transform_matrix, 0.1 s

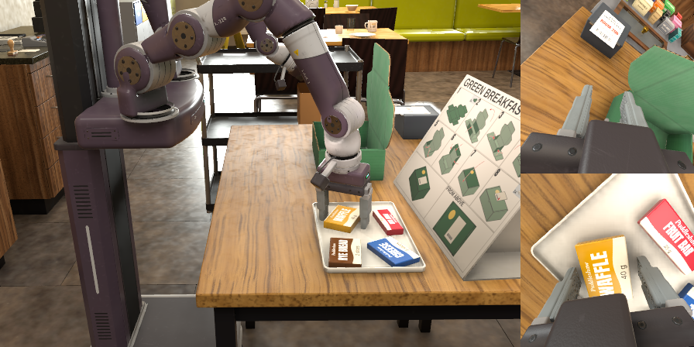R 483 -354 18, 7 13 -99, 89 -45 0, 78. L 509 200 167, 83 1 -56, 25 -90 35, 40. Base. Camera 333 -1335 520, -2 92 -38, 100 2 -2
right matrix: 0.442 0.895 0.067 0.483 0.885 -0.447 0.128 -0.354 0.144 0.002 -0.990 0.018; gripper: 0.078
left matrix: 0.501 0.254 0.827 0.509 0.435 -0.900 0.014 0.200 0.748 0.353 -0.561 0.167; gripper: 0.040
base: 0.000 0.000 0.000

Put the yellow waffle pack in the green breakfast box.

right matrix: 0.441 0.895 0.073 0.482 0.886 -0.447 0.123 -0.354 0.142 0.010 -0.990 0.016; gripper: 0.075
left matrix: 0.501 0.255 0.827 0.509 0.435 -0.901 0.014 0.200 0.749 0.352 -0.562 0.167
